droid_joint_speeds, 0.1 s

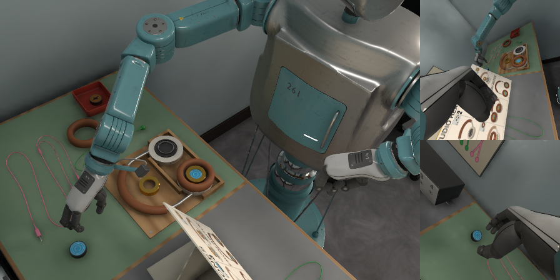R joints 91 24 -96 58 64 -50 44, 700 -183 104, 0 0 -100, 100 4 0, 43, tips 15 17 125, 21 75 126, 4 76 126. L joints 110 71 -77 130 105 -69 7, 387 202 308, 0 0 -100, -57 82 0, 0, tips 21 -44 80, 18 -45 123, 6 -44 75. Torso joints 292. Base. Camera 933 286 969, -53 -38 -75, -67 73 10

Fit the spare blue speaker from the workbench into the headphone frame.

[0.01, 0.01, -0.01, 0.06, -0.03, -0.02, 0.05, 0.55, 0.000, 0.000, 0.000, 0.000, 0.000, 0.000, 0.000, 0.000, 0.000, 0.00, 0.05, 0.01, 0.02, 0.02, 0.01, -0.02, 1.00, 0.000, 0.000, 0.000, 0.000, 0.000, 0.000, 0.000, 0.000, 0.000, 0.000, 0.165, -0.010, 0.00]
